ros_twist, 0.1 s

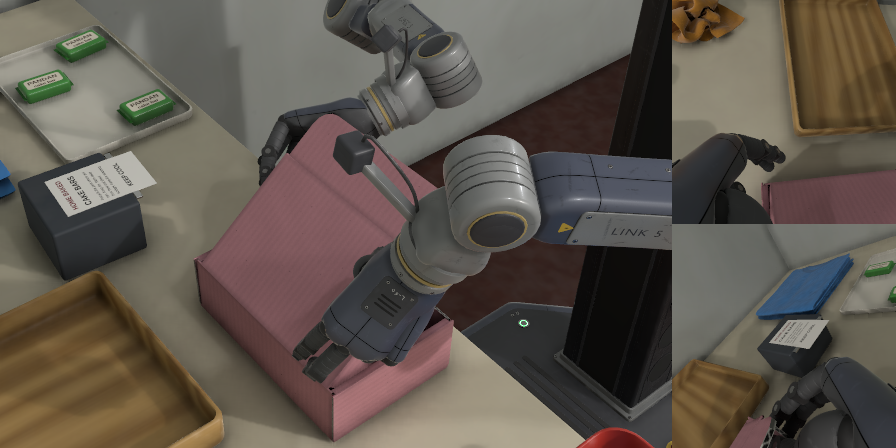R 506 -113 127, 83 34 -43, 33 -94 -11, 0, tips 15 39 124, 23 54 125, 5 53 125, -10 43 56, -22 41 51. L 583 108 167, -30 -63 -72, -85 -17 49, 96, tips 15 12 123, 24 -105 124, 6 -106 125, -10 -40 66, -21 -38 59. Base. Camera 979 612 846, -45 -59 -67, -79 61 0

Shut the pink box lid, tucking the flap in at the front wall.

right_twist: {linear: {x: 0.000, y: 0.000, z: 0.000}, angular: {x: 0.00, y: 0.00, z: 0.00}}
right_gripper: {position: 0.000}
right_thumb: {thumb_x: 0.000, thumb_y: 0.000, thumb_z: 0.000}
right_index: {index_x: 0.000, index_y: 0.000, index_z: 0.000}
right_middle: {middle_x: 0.000, middle_y: 0.000, middle_z: 0.000}
right_ring: {ring_x: 0.000, ring_y: 0.000, ring_z: 0.000}
right_little: {little_x: 0.000, little_y: 0.000, little_z: 0.000}
left_twist: {linear: {x: 0.039, y: -0.119, z: -0.054}, angular: {x: 0.06, y: 0.36, z: -0.63}}
left_gripper: {position: 0.096}
left_thumb: {thumb_x: 0.000, thumb_y: 0.000, thumb_z: 0.000}
left_index: {index_x: 0.000, index_y: 0.000, index_z: 0.000}
left_middle: {middle_x: 0.000, middle_y: 0.000, middle_z: 0.000}
left_ring: {ring_x: 0.000, ring_y: 0.000, ring_z: 0.000}
left_little: {little_x: 0.000, little_y: 0.000, little_z: 0.000}
cmd_vel: {linear: {x: 0.000, y: 0.000}, angular: {z: 0.00}}
